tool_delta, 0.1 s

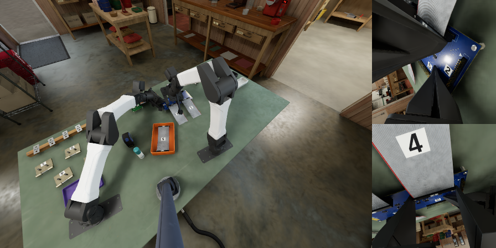R -91 601 569, -37 86 36, -85 -15 -51, 68. L -143 614 607, 59 55 59, -49 82 -28, 0. Camera 634, 0 83 56, 100 0 0

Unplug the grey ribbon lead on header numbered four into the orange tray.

R500501499501500500490 L500500500500500500500
